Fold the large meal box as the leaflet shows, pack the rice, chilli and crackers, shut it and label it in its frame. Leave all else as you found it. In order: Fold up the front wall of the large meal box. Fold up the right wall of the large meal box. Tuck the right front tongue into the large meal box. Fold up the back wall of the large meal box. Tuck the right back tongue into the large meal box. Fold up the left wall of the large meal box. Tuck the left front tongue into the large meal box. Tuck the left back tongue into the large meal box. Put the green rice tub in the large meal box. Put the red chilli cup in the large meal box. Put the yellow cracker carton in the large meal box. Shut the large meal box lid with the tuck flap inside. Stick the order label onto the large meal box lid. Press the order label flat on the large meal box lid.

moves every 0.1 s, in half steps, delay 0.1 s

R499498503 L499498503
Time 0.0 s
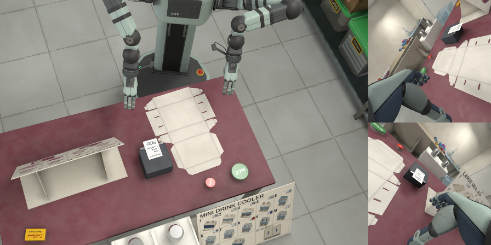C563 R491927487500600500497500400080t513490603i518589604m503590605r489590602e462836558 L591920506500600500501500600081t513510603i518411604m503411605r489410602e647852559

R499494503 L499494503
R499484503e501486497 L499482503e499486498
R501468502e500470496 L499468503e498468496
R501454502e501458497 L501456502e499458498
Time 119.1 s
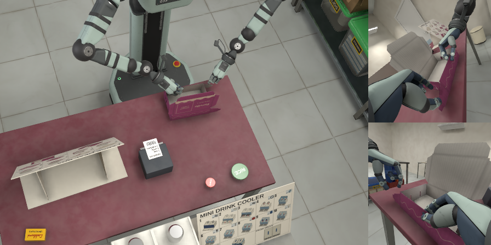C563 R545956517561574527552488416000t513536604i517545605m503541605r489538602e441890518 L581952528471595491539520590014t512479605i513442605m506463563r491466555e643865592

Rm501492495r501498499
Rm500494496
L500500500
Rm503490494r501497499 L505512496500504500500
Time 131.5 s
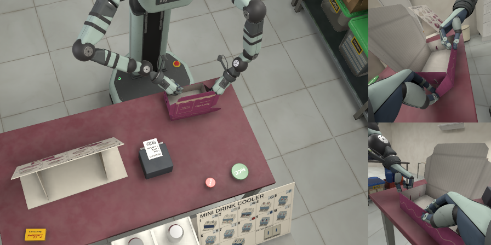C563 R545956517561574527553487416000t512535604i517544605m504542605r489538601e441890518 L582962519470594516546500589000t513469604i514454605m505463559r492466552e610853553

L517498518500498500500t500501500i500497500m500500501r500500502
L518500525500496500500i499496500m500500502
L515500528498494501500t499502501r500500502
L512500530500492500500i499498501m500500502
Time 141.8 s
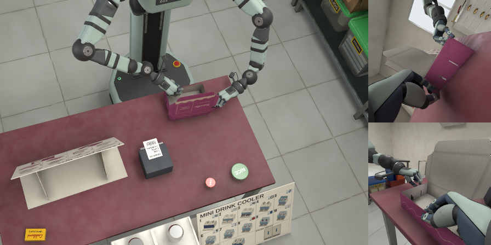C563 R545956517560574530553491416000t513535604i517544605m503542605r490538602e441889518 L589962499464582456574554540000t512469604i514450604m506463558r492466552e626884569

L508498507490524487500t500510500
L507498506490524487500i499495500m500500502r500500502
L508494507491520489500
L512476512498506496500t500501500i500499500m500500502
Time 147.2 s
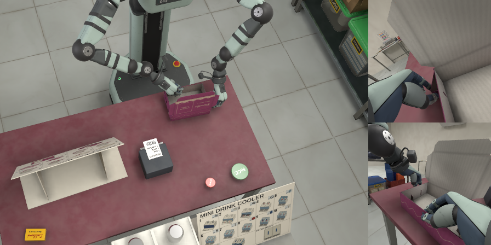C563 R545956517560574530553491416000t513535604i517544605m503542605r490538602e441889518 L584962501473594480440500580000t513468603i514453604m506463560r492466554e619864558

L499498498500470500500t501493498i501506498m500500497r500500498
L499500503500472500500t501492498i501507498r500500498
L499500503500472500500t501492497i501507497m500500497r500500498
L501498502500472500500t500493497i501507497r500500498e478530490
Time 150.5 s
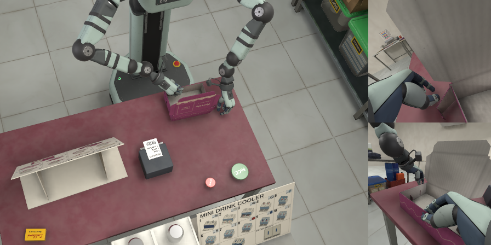C563 R545956517560574530553491416000t513535604i517544605m504542605r490538601e441889518 L593962493472594478439500579002t513471604i514450605m505463562r492466555e621864559

L485500520492504512500e522510519
L484502523489512514500
L485500520486516517500
L483500516487516519500
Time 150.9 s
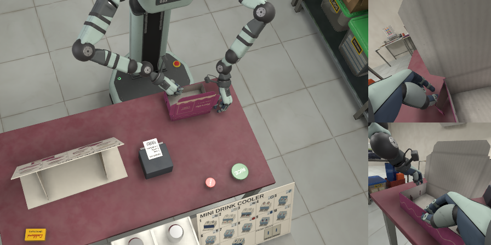C563 R545956517560574530553491416000t513535604i517544605m504542605r490538601e441889518 L589962497465590472438500578002t513471604i514450605m505463563r492466555e624866562

L482500513487516519500t500501500
L484500508489512514500
L486500504493508510500
Rt499533479 L484500503496506506500
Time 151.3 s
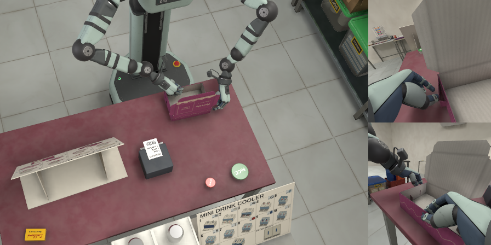C563 R545956517560574530553491416000t513535604i517544605m504542605r490538601e441889518 L585962499451582469447500585002t513471604i514450605m505463563r492466555e627869566

L486500502495504504500
hold
L496500502501502502500t502503501
L511500504502500499500
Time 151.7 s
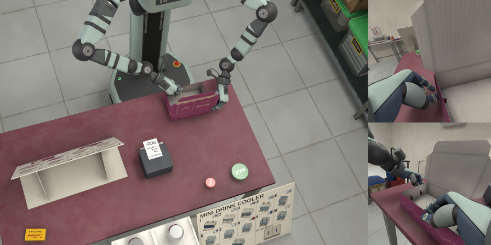C563 R545956517560574530553491416000t513535604i517544605m504542605r490538601e441889518 L583962499447579468450501586000t511469603i514450605m505463563r492466555e628870566

L526500504503496497500t502505502
L538498496507490490500t501502501
L539496489509488485500t500499500
L524496491508492488500
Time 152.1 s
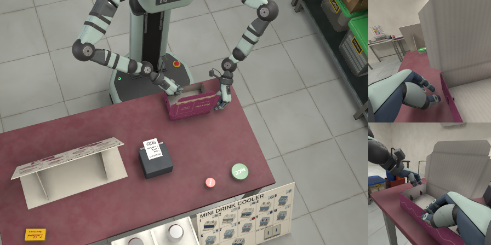C563 R545956517560574530553491416000t513535604i517544605m504542605r490538601e441889518 L589962499452582469446500584004t513473605i514450605m505463563r492466555e628867567

hold
hold
hold
L527476512
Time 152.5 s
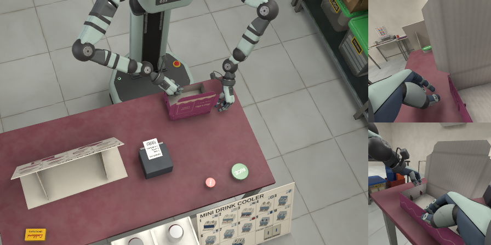C563 R545956517560574530553491416000t513535604i517544605m504542605r490538601e441889518 L591962498456585471444500583003t513472605i514450605m505463563r492466555e628866566

L553454520499502498500t500502500i499498500
L546450523500510496500t500506500i499494500
R500502500 L523458520502518495500t500509500i499491500
R504500489 L503462516503526492500t500509500i500491500
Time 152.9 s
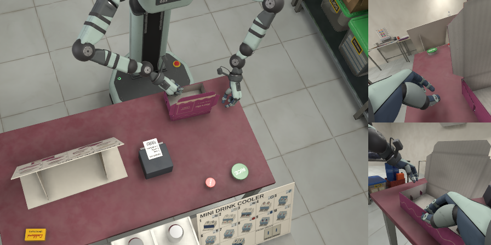C563 R545956517560574530553491416000t513535604i517544605m504542605r490538601e441889518 L599955501457586472447501584005t513473605i513448605m505463563r492466555e633859572

R509498476 L494464516504530489500
R514498467 L490468516504532489500
R515498465 L488468517504532489500
R514498463t500533479i498478487 L489466518503530488500
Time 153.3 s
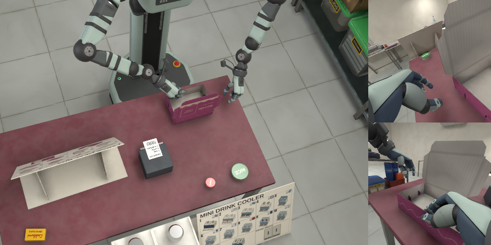C563 R547956512560574530554491416000t512535604i517544605m504542605r490539602e443888516 L598947504458589483466502594018t513482605i513439605m505463563r492466555e634851575

R512498464t500526486i499483491m500495498r500497498 L489464518503530488500
R508498479t499509496i500494497m500498499r500499499 L488466517504532489500e498470510
Rt500499500i499500500m500501500r501500500 L489470514502530490500e497474508
Ri500501500r500501500 L493480510502518495500
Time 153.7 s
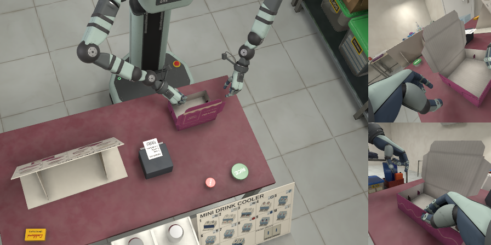C563 R549956505559574530554492416000t513535604i517544605m505543605r489540602e447887515 L596940508464593495488501599018t513482605i513439605m505463563r492466555e633843578

R499496503t499500500m500501500r500501500 L496492506
Rt499500500i500501500m500501500r500501500
R499496503t499498500i500503500m500503500r500503500
R499482503t500494500i500507500m500508500r500507500
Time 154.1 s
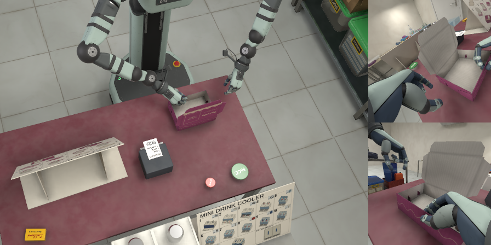C563 R549955505560574530553491416000t513532605i517546605m504544605r490541602e447887514 L595938509466594499496500600018t513482605i513439605m505463563r492466555e633841578

R498466501t500498500i500503500m500503500r500506500
R494454501499500503500t500497500i500504500m499504500r500508500
R487450501496498506500t500495500i500505500m499505500r500509500
R473454499491494515500t500491500i500509500m499509500r500511500
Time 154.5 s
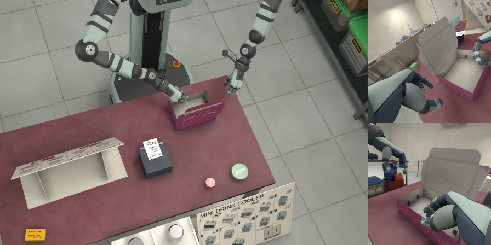C563 R549949505559575530553492416008t512529605i517551605m504549605r490547602e445883514 L596938509465594499496500600018t513482605i513439605m505463563r492466555e633841578

R457458498489490523500t500490500i500510500m500511500r500510500e472448502
R448460497488488527500t500492500i500507500m500508500r500508500e471446504
R446462496487488530500i500503500e478444504
R446464496488488532500e486448504
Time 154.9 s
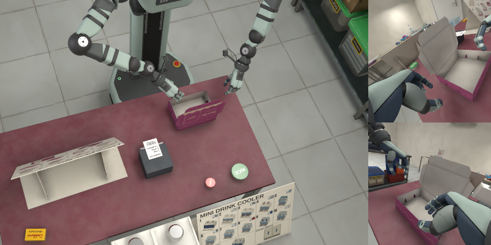C563 R540940504545585527560494420028t512520605i517561605m504560605r490559602e439872514 L595938509465594499496500600018t513482605i513439605m505463563r492466555e633841578

R451466498487488530500e490452502
R471480500493492519500
R491492500
hold
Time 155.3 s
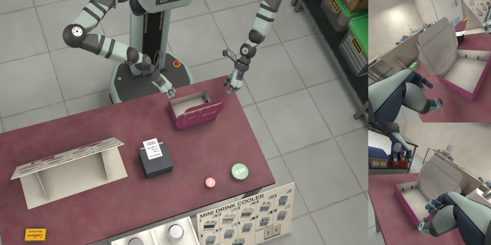C563 R530934503526594523566500425031t512518605i517561605m504561605r490562602e436863515 L595938509465594498496500600018t513482605i513439605m505463563r492466555e633840578

hold
hold
Lt500503500i500496501m500500503r500500501
Lt500512502i501489502m499496519r500502512
Lt500521501i501481501m498477537r499491533
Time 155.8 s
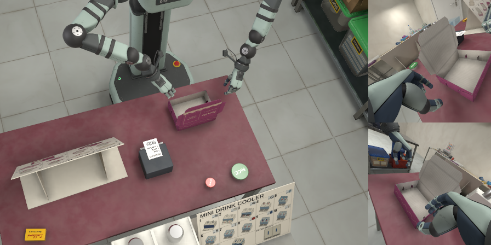C563 R530934503526594523566500425031t512518605i517561605m504561605r490562602e436862515 L595938509465594499496500600019t513482605i513438605m505463563r492466555e633840578

R499500503 Lt500525498i503479499m498457538r498461546
Lt500518497i504485498m499455524r498445535
Li504490498m500470509r499457516
Lm500483501r500474500
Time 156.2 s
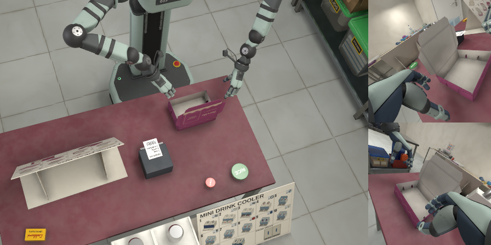C563 R530934503526594523566500425031t512518605i517561605m504561605r490562602e436862515 L595938509465594499496500600072t513506604i516416606m503428605r490437602e633840578

Li501497499m500491499r500489498
R500492500 L499492503r500493499
R504462494 L499460503
R507430486 L499426503
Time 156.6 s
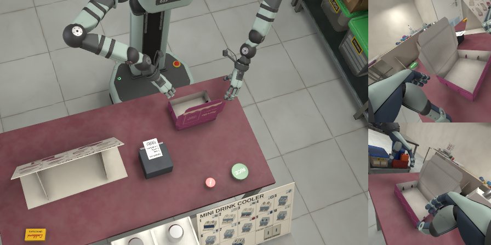C563 R530933503526594523566500425031t512518605i517561605m504561605r490562602e436862515 L595937509465594499496500600081t512510603i518413605m503411605r490411602e633840578

R508412483 L499408503
R507412481 L500406504
R509412481 L499408503
R509414481 L498416501
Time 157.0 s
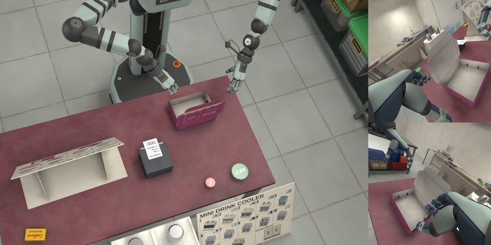C563 R532917499526594523566500425031t512518605i517561605m504561605r490562602e436853516 L595919510465594498496500600081t512510603i518414605m503410605r490410602e632828586

R509414481498498501500e512462503 L498448501
R507418481e511466504 L499480503
R504448489e507482501
Re506492499
